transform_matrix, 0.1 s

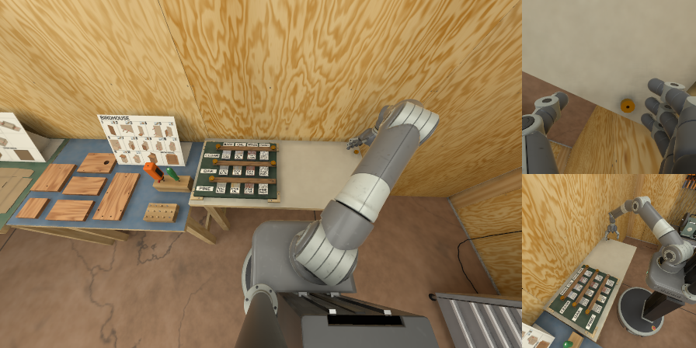R 626 -417 58, 0 0 -100, 91 40 0, 116, tips 0 -73 176, 30 64 178, 0 66 178, -30 65 178. Base. Camera 7 157 879, 50 1 -87, 1 -100 0
matrix: -0.404 0.915 -0.004 0.626 0.915 0.404 -0.001 -0.417 0.001 -0.004 -1.000 0.058; gripper: 0.116; thumb: 0.000 -0.073 0.176; index: 0.030 0.064 0.178; middle: 0.000 0.066 0.178; ring: -0.030 0.065 0.178
base: 0.000 0.000 0.000

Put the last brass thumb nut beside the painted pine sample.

matrix: -0.600 0.800 -0.003 0.634 0.800 0.600 -0.001 -0.418 0.001 -0.003 -1.000 0.058; gripper: 0.099; thumb: 0.000 -0.066 0.176; index: 0.030 0.052 0.178; middle: 0.000 0.054 0.178; ring: -0.030 0.053 0.178
